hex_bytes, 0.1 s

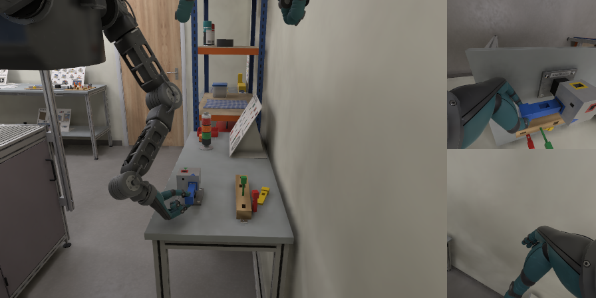R 15 -31 352, 0 100 0, 100 0 -3, 96, tips 15 -12 123, 21 106 124, 4 106 125, -13 107 122. L -114 490 859, 83 2 55, 1 -100 1, 12, tips 15 -29 124, 15 -69 125, 6 -45 63, -11 -43 56. Base. Camera 557, 0 34 94, 100 -1 0

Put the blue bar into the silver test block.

8008008008008008000008008008008008008008008008008008008008127FF8197E98037F1FFF800800800800800800800800800800800800800800800
